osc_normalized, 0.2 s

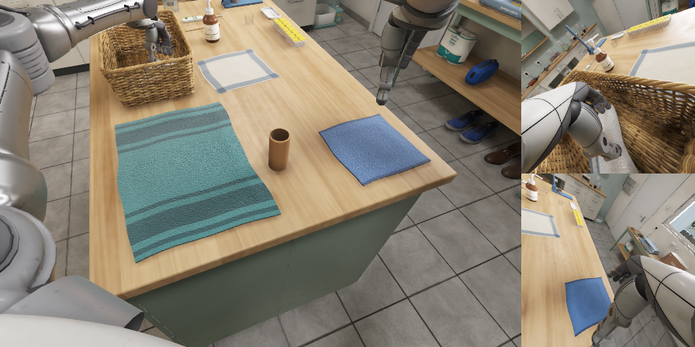R 623 20 245, 0 0 -100, 100 0 0, 104, tips 9 -10 133, 25 112 135, 7 113 135, -11 113 131. L 766 652 76, -3 -2 -100, -97 -24 3, 71, tips 11 -7 134, 24 -95 135, 7 -95 135, -11 -95 131. Camera 128 34 519, 59 26 -77, 41 -91 0

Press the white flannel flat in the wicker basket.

[0.000, -0.001, 0.000, 0.000, 0.000, 0.000, -1.00, 0.000, 0.000, 0.000, 0.000, 0.000, 0.000, 0.000, 0.000, 0.000, 0.000, 0.000, 0.000, 0.048, -0.029, -0.089, -0.001, 0.010, 0.011, -0.38, 0.000, 0.000, 0.000, 0.000, 0.000, 0.000, 0.000, 0.000, 0.000, 0.000, 0.000, 0.000]
